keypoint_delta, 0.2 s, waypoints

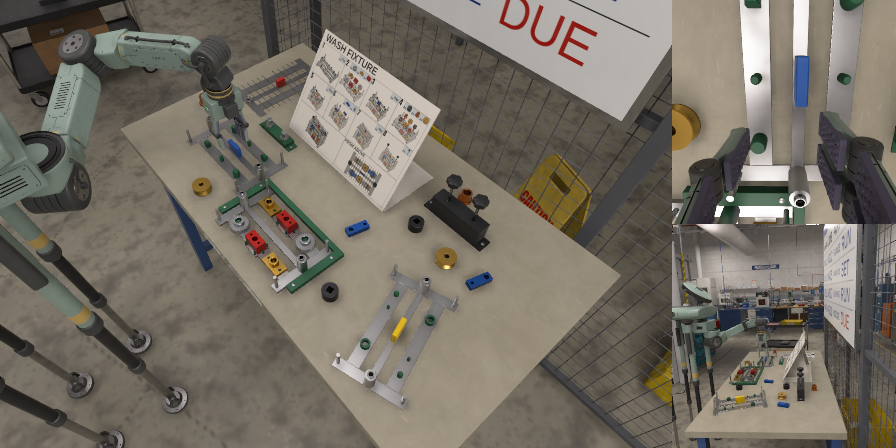R -281 858 901, 0 100 -1, 76 0 64, 52. Base. Camera 958, 0 81 58, 100 0 0

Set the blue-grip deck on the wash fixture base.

R490507532500500502500500502 B500500500
